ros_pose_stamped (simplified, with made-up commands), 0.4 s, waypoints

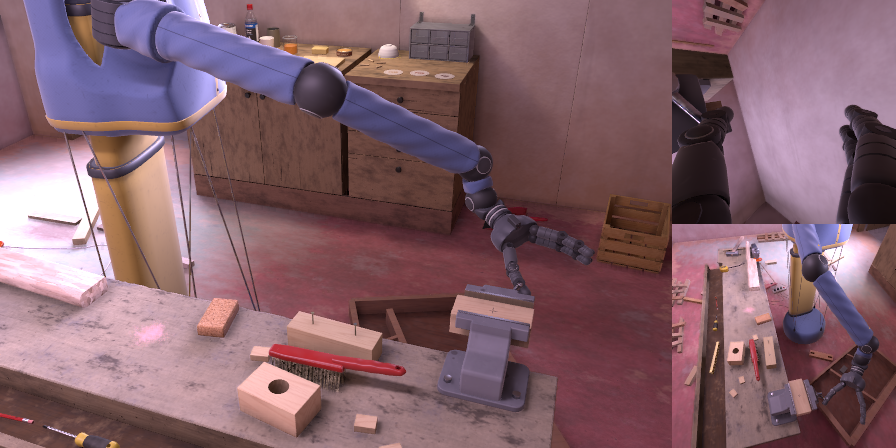R 1149 -429 988, 63 -73 -28, 78 56 29, 149, tips 0 -81 181, 15 90 178, -15 91 178. Camera 959 -1671 1775, -21 85 -49, 97 22 -3
pose: {position: {x: 1.1490, y: -0.4292, z: 0.9884}, orientation: {x: 0.438, y: 0.670, z: -0.164, w: 0.577}}
gripper: {position: 0.1492}
thumb: {thumb_x: 0.0000, thumb_y: -0.0811, thumb_z: 0.1807}
index: {index_x: 0.0152, index_y: 0.0904, index_z: 0.1779}
middle: {middle_x: -0.0152, middle_y: 0.0908, middle_z: 0.1781}

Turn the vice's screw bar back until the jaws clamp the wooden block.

pose: {position: {x: 1.0910, y: -0.4259, z: 1.0016}, orientation: {x: 0.434, y: 0.672, z: -0.171, w: 0.576}}
gripper: {position: 0.1523}
thumb: {thumb_x: 0.0000, thumb_y: -0.0938, thumb_z: 0.1757}
index: {index_x: 0.0152, index_y: 0.0907, index_z: 0.1778}
middle: {middle_x: -0.0152, middle_y: 0.0903, middle_z: 0.1776}
